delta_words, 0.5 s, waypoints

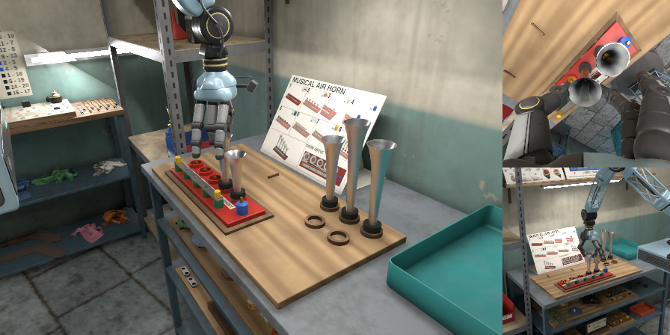R -92 329 905, 0 100 -1, -27 -1 -96, 39, tips 0 -35 176, 30 95 176, 0 27 178, -30 95 176. Base. Camera 523, -2 42 91, 100 4 0

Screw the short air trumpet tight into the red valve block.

R up 3 cw 1 open 4t500498499i500500500m500502500r500500500 B500500499
